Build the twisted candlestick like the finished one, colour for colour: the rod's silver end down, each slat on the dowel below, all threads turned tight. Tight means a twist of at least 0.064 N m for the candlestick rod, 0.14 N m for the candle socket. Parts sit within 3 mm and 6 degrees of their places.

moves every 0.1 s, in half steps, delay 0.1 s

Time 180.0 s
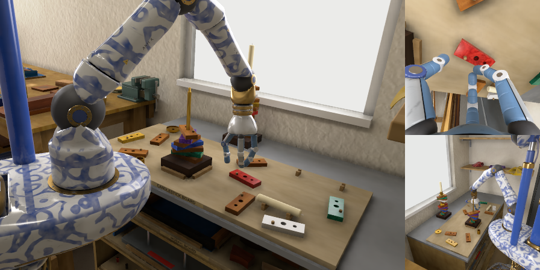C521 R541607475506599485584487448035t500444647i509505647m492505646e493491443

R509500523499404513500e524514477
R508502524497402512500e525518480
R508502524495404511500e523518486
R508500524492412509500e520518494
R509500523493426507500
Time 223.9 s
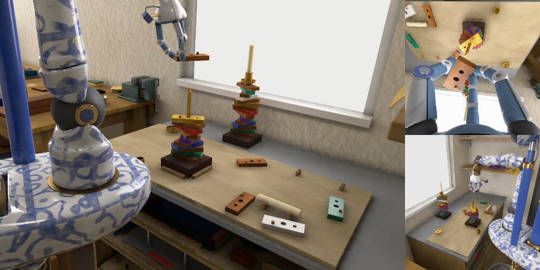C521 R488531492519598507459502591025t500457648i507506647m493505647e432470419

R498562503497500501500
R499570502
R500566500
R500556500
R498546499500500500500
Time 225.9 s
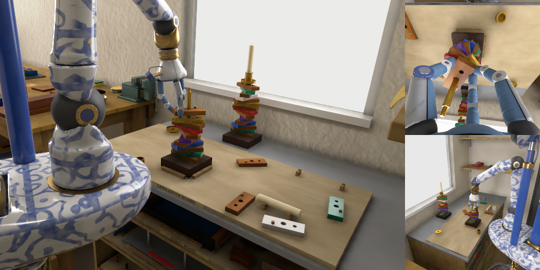C521 R488571492513599502460504592025t500457648i507506647m493505647e445470429

R500510500500500496500
R498508499
R498506499501500498500
R500502500
hold
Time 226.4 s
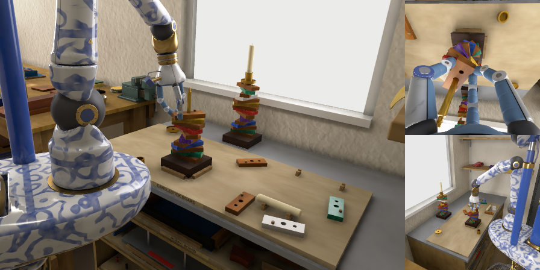C521 R488574492515599502460504592025t500457648i507506647m493505647e445470429

hold
Rt500511498i500499500m500499500
Rt500500501i499500500m501500500
Rt500499500i501500500m499500500
Rt500498500i502499500m499499500
Rt500498499i503500499m498500499
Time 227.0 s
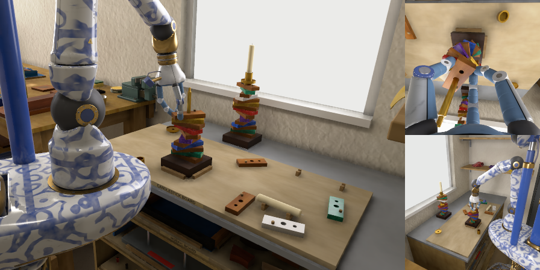C521 R488574492515599502460504592028t500455649i507507647m492507647e445470429

R500498500t500498500i503501500m497501500
R495488497t500494499i513506500m487506500
R485476493t500490498i521511500m479511500
R470458488500502500500t500487498i527515500m473515500
R460438484500504500500t500486499i526514500m474514500
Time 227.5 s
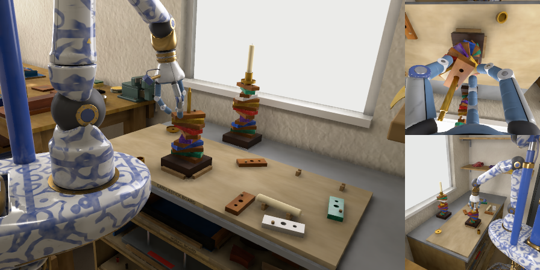C521 R485571491515599502460504592055t500446647i522514647m478513647e440469426

R472410489500506500500t500488500i520511500m480511500
R492390495500510500500t500494500
R511384490501518503500t500499500
R524396477501524503500t500503500
R550448456500526500500t500504500
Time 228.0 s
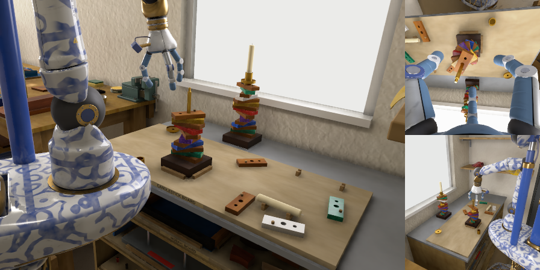C521 R482547488516599502468503595099t500434647i546527647m455526647e431470418

R572502437500526500500t500504500
R581544431500524500500t500504500
R577564433500522500500t500504500
R573572435500520500500t500505500
R571574434498520499500t500505500
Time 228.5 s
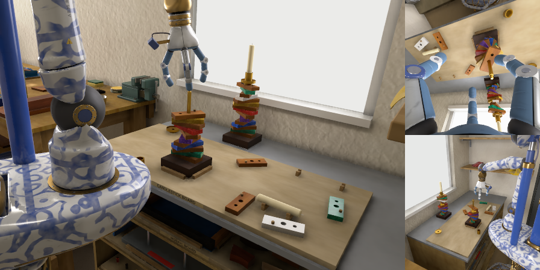C521 R501550472515599499492502600095t500440647i546527647m454527647e434469419

R574576434499520497500t500505500
R573576435501520498500
R571576434501520498500
R572576432499518497500
R573574435499518497500
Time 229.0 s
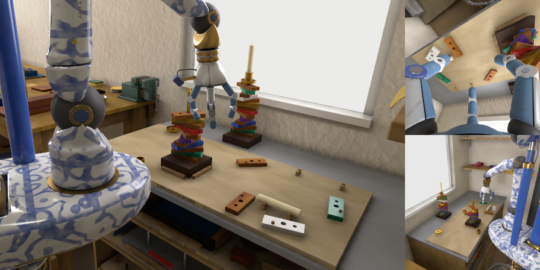C521 R520571455514599498510501600092t500446647i546527647m454527647e449470425

R573576435499518497500
R573578435499518497500
R574576434499516497500
R571576434501516498500
R571574434501514498500
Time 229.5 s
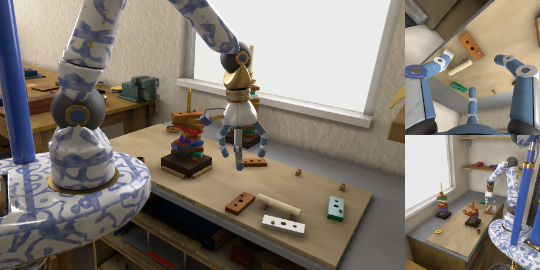C521 R537589439514599496524501597092t500446647i546527647m454527647e468474429

R564568441499512497500
R556558450499510497500
R542542465499506497500
R526526479
R511512490
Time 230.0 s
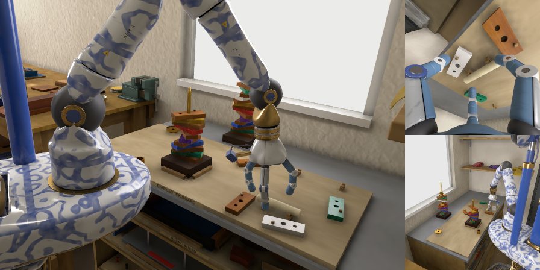C521 R553605425514599495534500594092t500446647i546527647m454527647e488484427

hold
R500500500500502500500
hold
hold
Rt500498500i491495500m509495500
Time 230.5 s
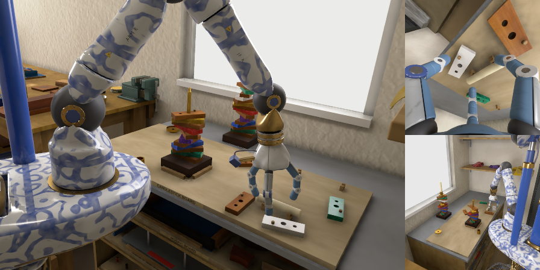C521 R554607424514599494534500594092t500446647i546527647m454527647e490485427

Ri490494501m511494501
Ri494496503m506497503
Ri494496503m506496503
Ri494496503m506496503
Ri492495501m508495501
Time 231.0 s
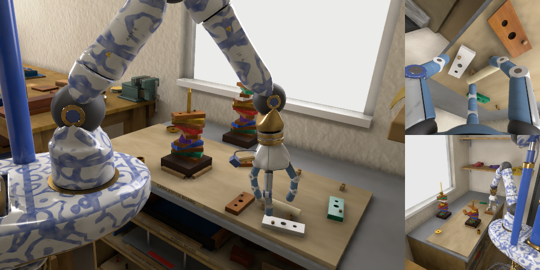C521 R554607424514599494534500594079t500444647i537521650m463521650e490485427

Ri490495500m510494500
Ri490494500m511494500
Ri490494499m511494499
Ri490494499m511494499
Ri489494498m511494497
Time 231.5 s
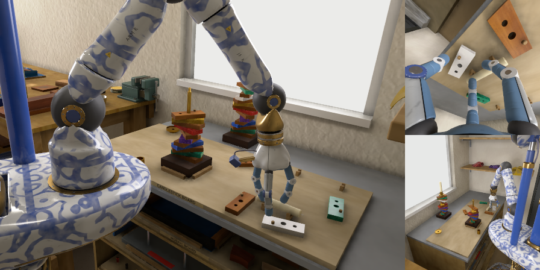C521 R554607424514599494534500594057t500444647i524514650m477513650e490485427

Ri489494498m511494497
R500502500i489494497m509495497
R500510500i493496498
R501520503
R501536503
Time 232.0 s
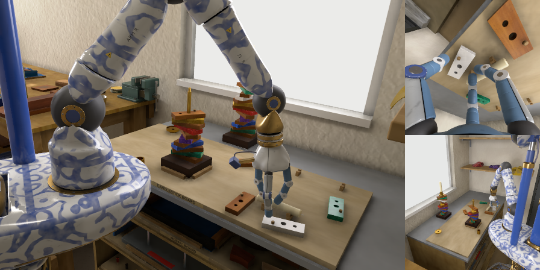C521 R554609424514599494534500594036t500444647i509505647m490506647e491486427

R501546503m501499500
R499542502
R499530502
R500514500
R500504500
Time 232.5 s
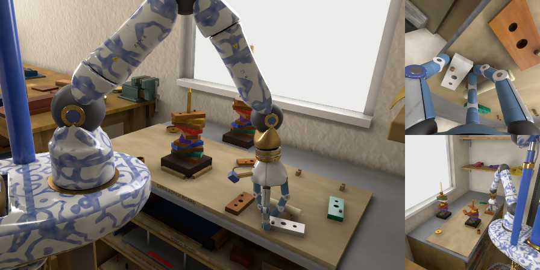C521 R554618425514599494534500594035t500444647i509505647m491505647e496490428

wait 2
Rt500520500i498499500m502499500
hold
Rt500520500
Rt500520497i498497499
Rt500522496i497493498m502495498
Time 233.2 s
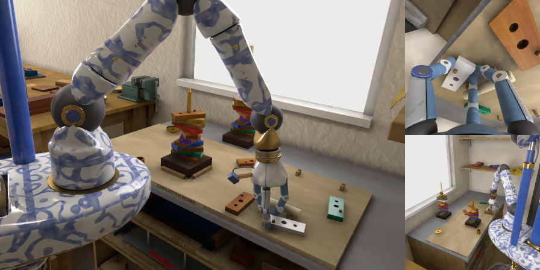C521 R554618425514599494534500594027t500458648i508508648m492507648e496491428

Rt500523494i496489496m503491497
Ri496484494m504487495
Ri493483492m505484493
Ri492482491m506483492
hold
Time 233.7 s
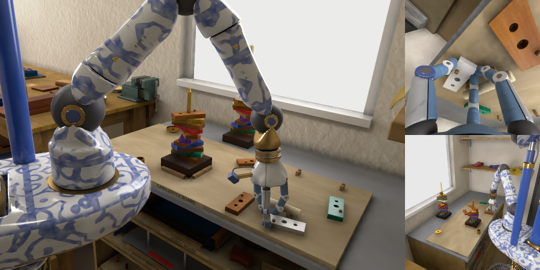C521 R554618425514599494534500594026t500460648i507508647m492508647e496491428

hold
hold
R500488500
R499472502
R488450511500496500500
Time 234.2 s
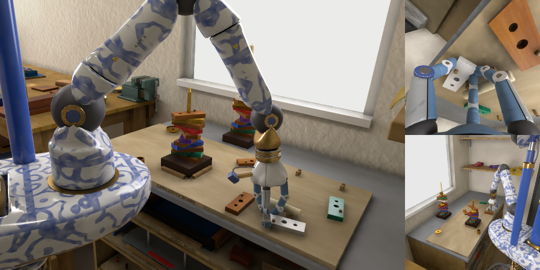C521 R554617425514599494534500594025t500459648i507507647m492506647e496490428

R475430524500490500500
R457420541500482500500
R442420553500476500500
R435422560498470499500
R435420563498466499500
